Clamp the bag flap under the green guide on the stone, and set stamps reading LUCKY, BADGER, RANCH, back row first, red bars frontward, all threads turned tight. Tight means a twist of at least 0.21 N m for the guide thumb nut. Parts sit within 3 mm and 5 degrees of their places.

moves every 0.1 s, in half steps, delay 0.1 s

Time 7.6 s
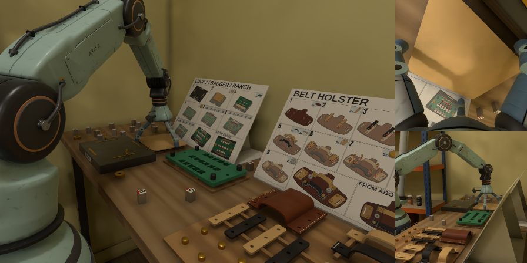C515 R467573492503600502433500575142t500401635i587550634m414550635e454468417

R500504500500500503500
hold
hold
Rt500506505i495497505m505497505
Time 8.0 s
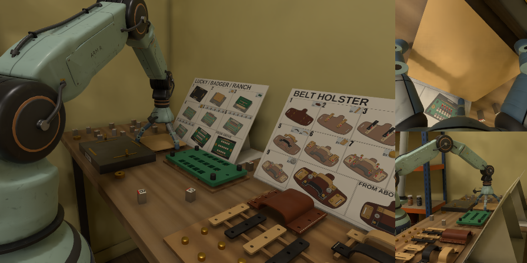C515 R467574492499600501433499574142t500401635i587550634m414550635e455469417

Rt500502501i498499501m502499501
Rt500505502i493496504m506496504
Rt500505503i495497504m505497504
Rt500502503i500500501m503498503
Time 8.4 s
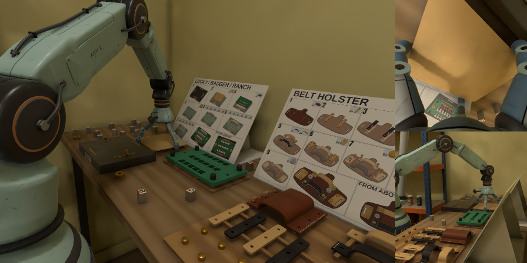C515 R467574492499600501433499574142t500404637i584549637m416548637e455469417

Rt500497499i501500500m500501500
Rt500500499i496498502m504498502
Rt500502500i494497503m505497503
Rt500506503i491495505m508495505
hold
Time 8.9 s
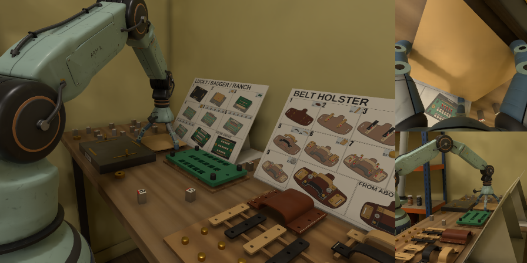C515 R467574492499600501433499574142t500406638i582547638m418546639e455469417

hold
Rm508497504
Ri493497504
R500498500
R500482500
R499462498
R488438492
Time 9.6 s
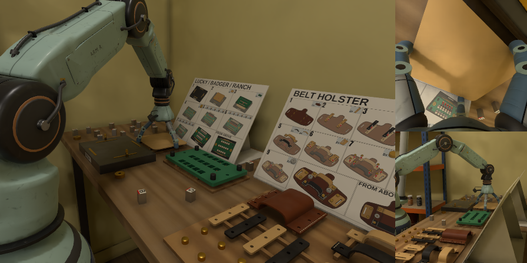C515 R467571492499600501433499575142t500406639i582547638m419546639e455468417

R473424480
R454434463500498500500
R437454448
R425478440498498501500
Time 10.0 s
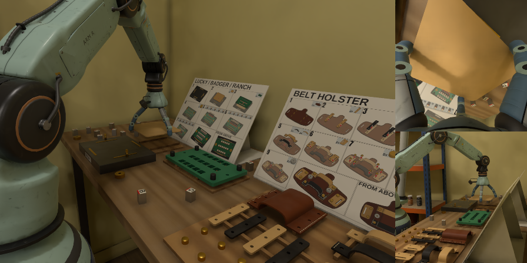C515 R460557486500600502433498574142t500406639i582547639m419546639e452457410

R421492438498498501500
R422500437
R426502439500496500500t500503502i492497505
R438504450
